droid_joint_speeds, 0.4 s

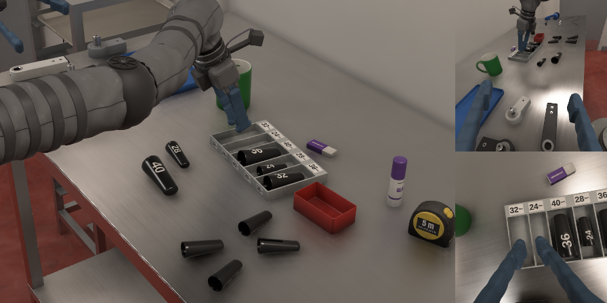R joints 83 -6 -88 42 -140 87 28, 734 51 918, 37 -1 -93, -5 -100 0, 16. L joints -9 63 23 96 -80 88 -111, 479 427 1036, 45 -81 -37, -89 -36 -29, 124. Camera 38 -1047 1668, 44 72 -53, 85 -52 1

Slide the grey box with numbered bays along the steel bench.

[0.00, -0.01, -0.01, -0.02, 0.01, -0.01, 0.00, 0.87, 0.00, 0.00, 0.00, 0.00, 0.00, 0.00, 0.00, 0.00]
